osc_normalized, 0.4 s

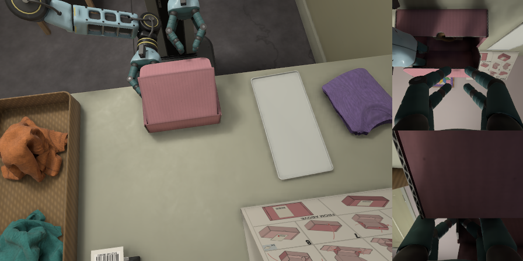R 507 -84 883, 100 -10 -1, 10 99 10, 0, tips 19 -6 131, 19 6 130, -19 6 131, -19 -6 130. L 413 48 943, 92 0 -38, 0 100 0, 22, tips 19 20 131, 19 -19 131, -19 -20 131, -19 19 131. Base. Camera 847 30 1507, -33 2 -94, 12 99 -2

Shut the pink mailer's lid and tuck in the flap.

[0.000, 0.000, 0.000, 0.000, 0.000, 0.000, 1.00, 0.000, 0.000, 0.000, 0.000, 0.000, 0.000, 0.000, 0.000, 0.000, 0.000, 0.000, 0.000, 0.117, -0.161, 0.103, 0.001, 0.443, -0.008, 0.60, 0.000, 0.000, 0.000, 0.000, 0.000, 0.000, 0.000, 0.000, 0.000, 0.000, 0.000, 0.000, 0.000, 0.000, 0.000]
